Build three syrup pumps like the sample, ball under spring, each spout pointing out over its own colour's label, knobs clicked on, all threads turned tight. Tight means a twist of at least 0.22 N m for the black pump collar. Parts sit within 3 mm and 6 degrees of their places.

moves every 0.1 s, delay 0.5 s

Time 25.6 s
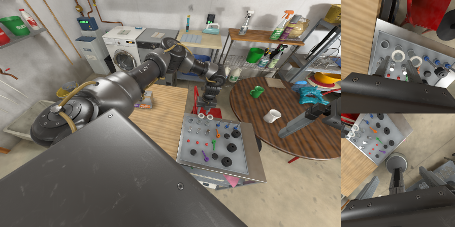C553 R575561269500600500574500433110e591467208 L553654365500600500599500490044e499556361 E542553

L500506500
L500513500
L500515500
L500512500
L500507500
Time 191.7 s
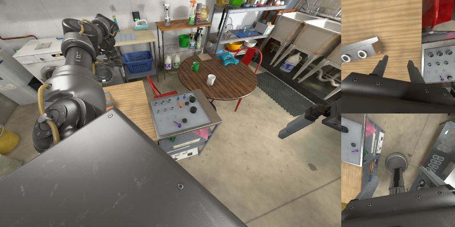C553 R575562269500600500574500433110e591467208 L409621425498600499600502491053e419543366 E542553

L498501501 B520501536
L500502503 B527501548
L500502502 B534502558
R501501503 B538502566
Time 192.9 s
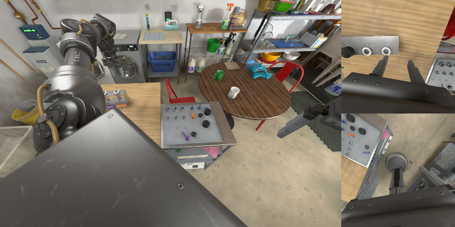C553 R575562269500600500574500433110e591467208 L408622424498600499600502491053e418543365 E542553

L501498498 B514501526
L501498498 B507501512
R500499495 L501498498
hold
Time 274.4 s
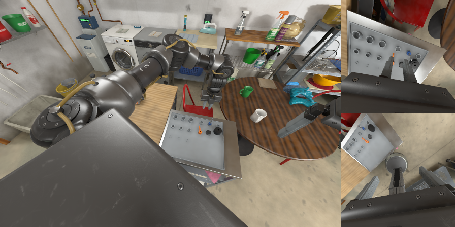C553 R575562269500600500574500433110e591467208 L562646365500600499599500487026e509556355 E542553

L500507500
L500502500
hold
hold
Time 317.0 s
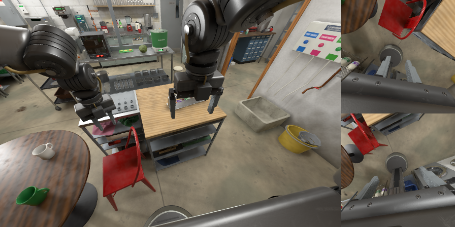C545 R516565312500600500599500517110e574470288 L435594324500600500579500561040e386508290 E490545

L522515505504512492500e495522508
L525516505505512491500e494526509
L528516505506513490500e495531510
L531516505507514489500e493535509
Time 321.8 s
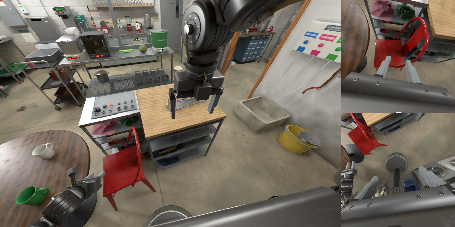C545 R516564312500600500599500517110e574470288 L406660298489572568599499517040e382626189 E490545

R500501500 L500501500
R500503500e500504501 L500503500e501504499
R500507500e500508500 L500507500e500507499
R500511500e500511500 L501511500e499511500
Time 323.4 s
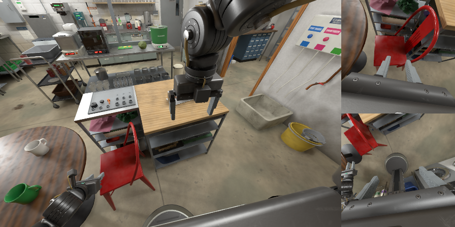C545 R516566313500600500599500517110e574471289 L405662298488573567599500517040e385627188 E490545

R500520500e500521500 L500520500e499521500
R500520500e501521499 L500520500e499520500
R501521500e500521500 L500521500e501521499
R501521500e500521500 L500521500e501521499
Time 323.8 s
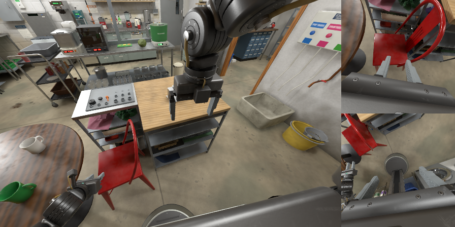C545 R516567312500600500599500517110e574471289 L406662298488573567599500517040e385627188 E490545

R500520500e500521500 L500520500e500520500
R500520500e500520500 L500519500e499520500
R500520500e500520500 L500520500e499520500
R500520500e500520500 L500520500e500520500
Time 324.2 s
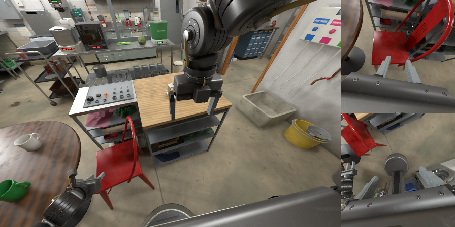C545 R516566313500600500599500517110e574471289 L405662298488573568599500517040e385627188 E490545

R500520500e500520500 L500520500e500520499
R500520500e500520500 L500520500e500520499
R500520500e500521500 L501521500e500521499
R500520500e500521499 L501520500e499521500
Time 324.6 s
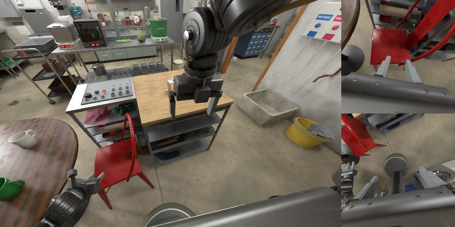C545 R516567313500600500599500517110e574471289 L405662298488573567599500517040e385627188 E490545

R500520500e500521499 L500520500e498521500
R500522500e500522500 L500521500e500521499
R500521499e500521500 L500521500e500521499
R500520499e500521499 L500520500e499520500
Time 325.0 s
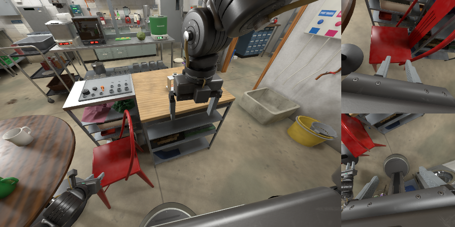C545 R516567313500600500599500517110e574471289 L406662298488573567599500517040e385627188 E490545

R500521500e500521500 L500521500e500521499
R500521500e500521500 L500521500e500521500
R501521500e500521500 L500521500e500521499
R501519500e501521499 L500519500e498520500
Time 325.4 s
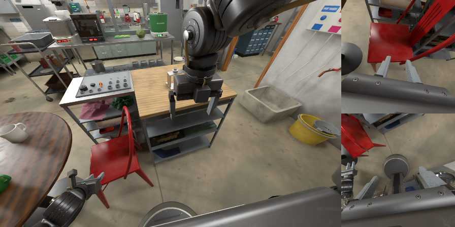C545 R516567312500600500599500517110e574471289 L406662298488573567599500517040e385627188 E490545

R500520500e500521499 L500520500e498520500
R500521500e500521500 L500521500e501521499
R500521500e500521501 L500522500e501521499
R500520500e500521500 L500520500e499520500
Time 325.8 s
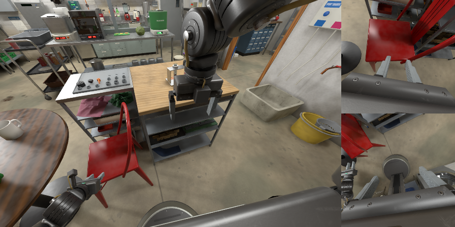C545 R516566312500600500599500517110e574471289 L405662298488573567599500517040e385627188 E490545

R500521500e500521500 L500520500e500521499
R500521500e500521500 L500520500e500521500
R500520500e500521499 L500520500e499520500
R500520500e500521499 L500520500e498520500
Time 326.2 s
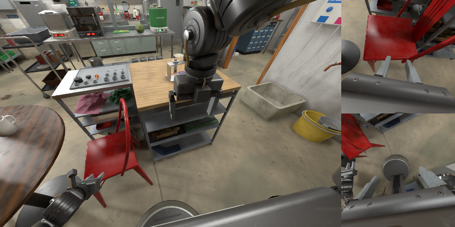C545 R516566312500600500599500517110e574471289 L405662298488573567599500517040e385627188 E490545

R500520500e500521499 L501521500e499520500
R500519500e501520499 L500519500e497519501
R500516500e501519497 L500516500e493517503
R500513500e501516497 L500513500e492513503
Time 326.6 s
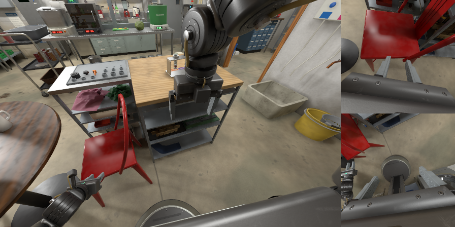C545 R516566312500600500599500517110e574471289 L405662298488573567599500517040e385627188 E490545

R500509500e501511498 L500509500e495509501
R500506500e500507500 L500506500e499506500
Le500503499
hold
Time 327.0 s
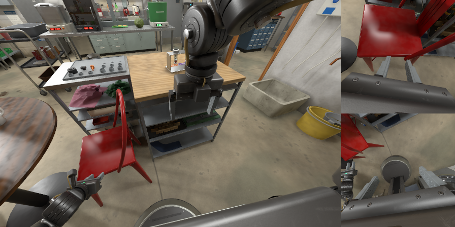C545 R516565312500600500599500517110e574470288 L405661298488573567599500517040e383626189 E490545

hold
R501502500 L500501500
R501504500e500503500 L500503500e501503499
R500507500e500507500 L500507500e501507499
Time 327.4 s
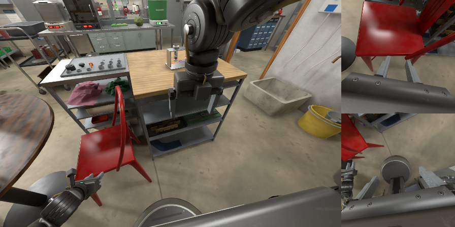C545 R516564312500600500599500517110e574470288 L406660298488573568599500517040e382626190 E490545

R500510500e500511499 L500511500e500511499
R500513500e500514499 L500513500e499513500
R500516500e500517499 L500516500e499516500
R500519500e500519500 L500519500e500519499
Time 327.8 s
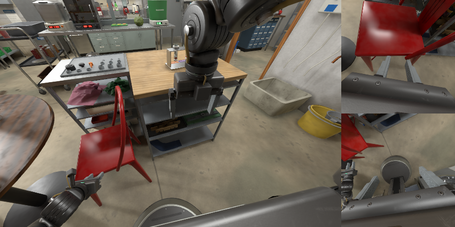C545 R516565313500600500599500517110e574470288 L405661298488573567599500517040e382626190 E490545

R500522500e500521501 L500523500e504522498
R500525500e499522503 L501526500e508525496
R500525500e499522503 L500525500e508525496
R500524499e500522502 L500523500e505523497
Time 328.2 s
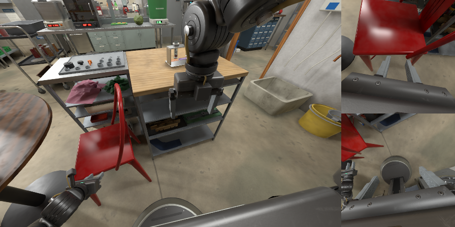C545 R516565313500600500599500517110e574470288 L405660298488573567599500517040e382626190 E490545

R500521499e500521500 L500520500e501521499
R500520500e500521499 L500520500e499521500
R500520500e500521499 L500520500e499521500
R500521500e500521500 L500521500e500521499
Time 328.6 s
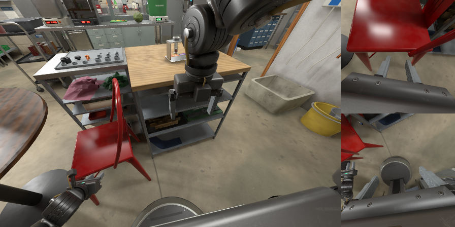C545 R516566313500600500599500517110e574471289 L405662298488573567599500517040e384627188 E490545

R500522500e500521501 L500522500e501521499
R500521500e500521500 L501521500e500521499
R500519500e501521499 L501519500e498520500
R500520500e501521500 L500520500e499521500
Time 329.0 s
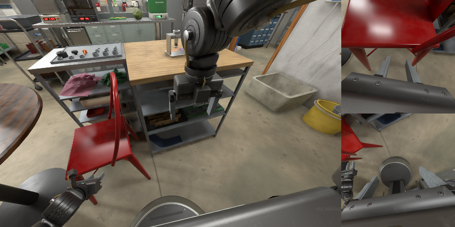C545 R516566312500600500599500517110e574471289 L405662298488573567599500517040e385627188 E490545

R501521500e500521500 L500521500e500521500
R501521500e500521500 L500521500e500520499
R500520500e500520499 L500520500e499520499
R500520500e500521499 L500520500e499520500
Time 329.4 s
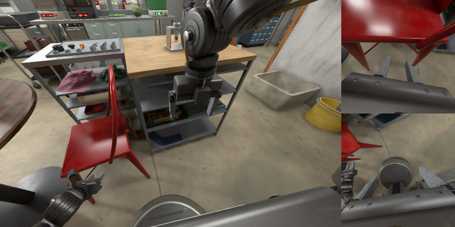C545 R516566312500600500599500517110e574471289 L406662298488573567599500517040e385627188 E490545

R500522500e500521501 L500522500e502522499
R500520500e500521500 L500520500e500520500
R500519500e500520499 L500519500e498519500
R500519500e500520499 L500519500e498520500
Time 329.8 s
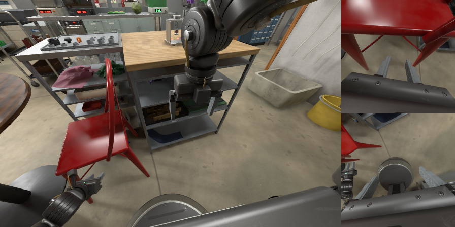C545 R516566312500600500599500517110e574471289 L405662298488573568599500517040e385627188 E490545

R500522500e500521501 L500522500e502522499
R500522500e500522501 L500522500e502522499
R500521500e500521500 L500520500e500521499
R500520500e500521499 L500519500e498520500
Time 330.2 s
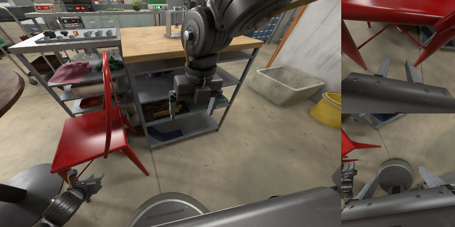C545 R516566312500600500599500517110e574471289 L405662298488573567599500517040e384627188 E490545

R500521500e500521500 L500521500e500521499
R500521500e500521500 L500521500e500521499
R500521500e500521500 L500522500e501521499
R500520500e500521499 L500520500e499520500
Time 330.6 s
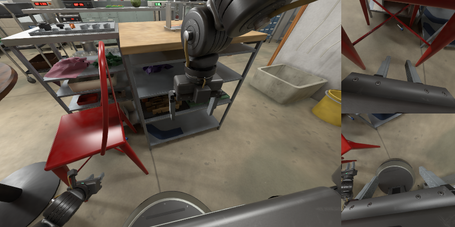C545 R516566312500600500599500517110e574471289 L405662298488573567599500517040e385627188 E490545

R500521500e500521500 L501521500e499521500
R500521500e500521500 L500521500e500521500
R500521500e500521500 L500521500e500521499
R500520500e501521499 L500520500e499520500
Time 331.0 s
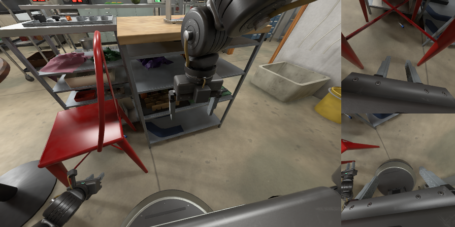C545 R516566312500600500599500517110e574471289 L405662298488573568599500517040e385627188 E490545

R500520500e501521500 L500520500e499521500
R500520500e501521500 L500520500e500521500
R500522500e500521500 L500522500e501521499
R500521500e500521499 L500521500e499520500
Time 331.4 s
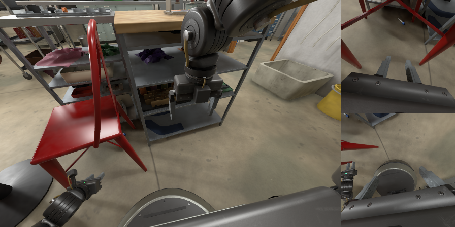C545 R516566312500600500599500517110e574471289 L405662298488573567599500517040e385627188 E490545

R500521500e500521500 L500521500e500521499
R500520500e501521500 L500520500e499520500
R501519500e501520499 L500519500e497519501
R500516500e501519497 L500516500e493517502
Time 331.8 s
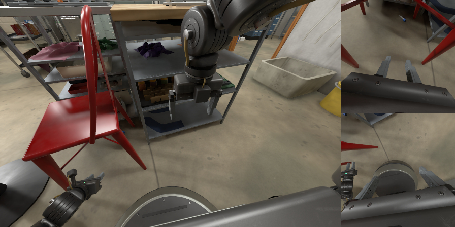C545 R516566312500600500599500517110e574471289 L405662298488573567599500517040e385627188 E490545

R500513500e501517496 L500513500e491515503
R500510500e501513498 L500510500e494510502
R500507500e500507500 L500507500e498506500
Re500503500 Le501503499
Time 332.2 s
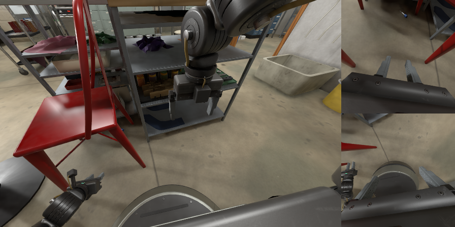C545 R516566312500600500599500517110e574471289 L405662298488573567599500517040e384627189 E490545

hold
hold
hold
R500504500e500504501 L500504500e500504499
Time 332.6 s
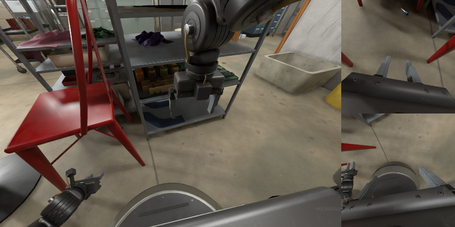C545 R516564312500600500599500517110e574470288 L406660298488573568599500517040e382626190 E490545

R500511500e500511500 L500511500e500511500
R500519500e500519500 L500519500e501519499
R501525500e500523502 L500525500e506525497
R500527500e499524504 L501528500e510526496
R500525500e499522503 L501526500e507525497
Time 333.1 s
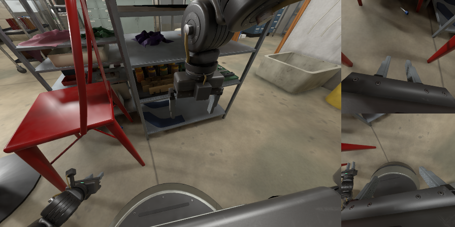C545 R516565313500600500599500517110e574470288 L405660298488573568599500517040e382626189 E490545

R500522500e500521500 L500521500e502521499
R501520500e500520499 L500519500e499520500
R500519500e501520499 L500518500e498519500
R500514499e501519496 L500514500e491516503
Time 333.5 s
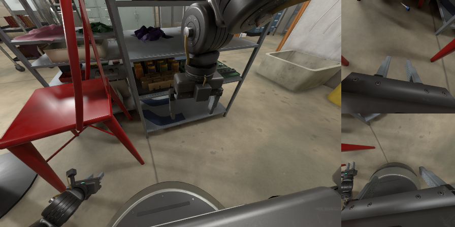C545 R516566313500600500599500517110e574471289 L406662298488573567599500517040e384627189 E490545

R500507500e501512496 L500507500e490508504
L500502500
R500500500
hold
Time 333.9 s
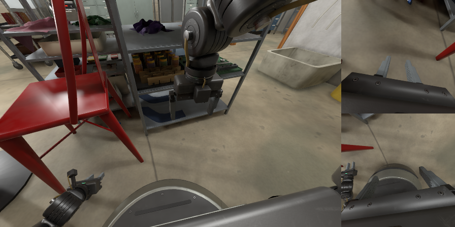C545 R516566313500600500599500517110e574471289 L406662298488573567599500517040e384627188 E490545

hold
B501500500
B510500500
B525500500
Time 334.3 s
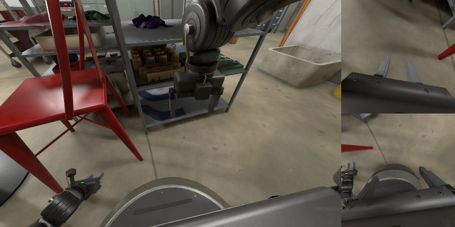C545 R516564312500600500599500517110e574470288 L406660298488573567599500517040e381626190 E490545

B539500500
B543500500
B537500500
B522500500
hold
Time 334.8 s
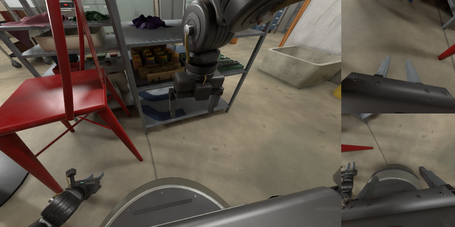C545 R516564312500600500599500517110e574470290 L406660298488573568599500517040e381626192 E490545

hold
hold
hold
hold
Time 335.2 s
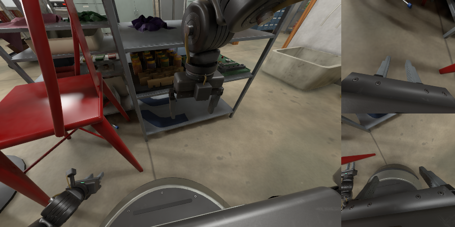C545 R516565312500600500599500517110e574470288 L406661298488573567599500517040e381626190 E490545

L497503509502499500500
L494508520504497501500
L492512530506496501500
L490513534507496502500
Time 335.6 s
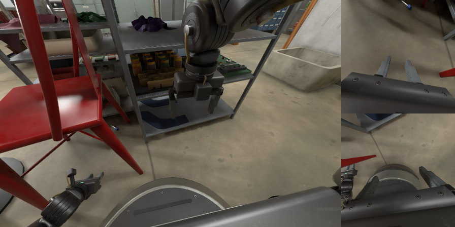C545 R516565312500600500599500517110e574470288 L406660298488573567599500517040e382626190 E490545

L489513537508495502500
L489513538508495502500
L490511537506495502500
L491509537505495502500
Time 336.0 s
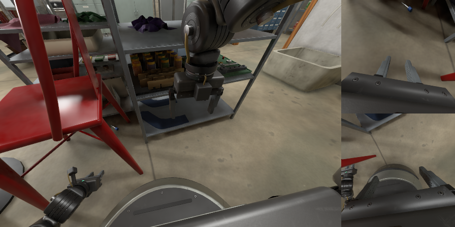C545 R516565312500600500599500517110e574470288 L404663303486570570598500519040e393633191 E490545

L492506536503495501500e502507535
L493503534502495500500e486501536
L493501534501495500500e479497538
L494502533500495500500e479495539
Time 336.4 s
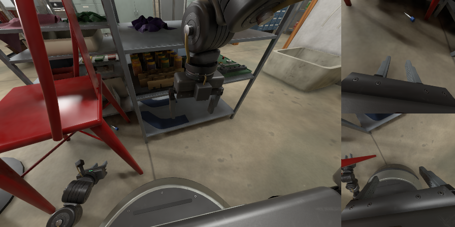C545 R516565312500600500599500517110e574470288 L400668319480562576597500526040e407642202 E490545

L494501534500496500500e480493540
L494501532500496500500e482492538
L494501528500496500500e486492534
L495501523500497500500e495495526
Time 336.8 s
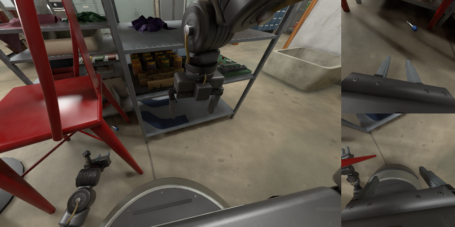C545 R516565312500600500599500517110e574470288 L396671334474559576594500533040e404644217 E490545

L497500514500498500500
L500500507
L500500503
hold
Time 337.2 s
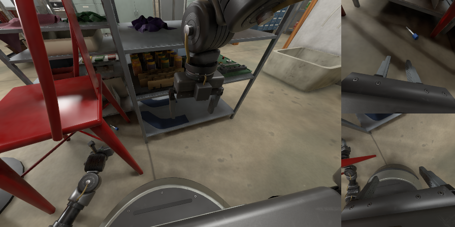C545 R516565312500600500599500517110e574470288 L394671348469559575592500539040e396641233 E490545

hold
hold
hold
L499500509499498500496e498496512
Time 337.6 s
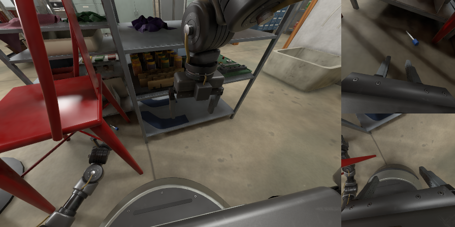C545 R516565312500600500599500517110e574470288 L393671353467559574591500541040e397640237 E490545

L497500518499496500500e497493525
L495499526499494499500e502493533
L496500529498493499500e510495535
L496500531498493499500e515494538
L495500530498493499500e516493537
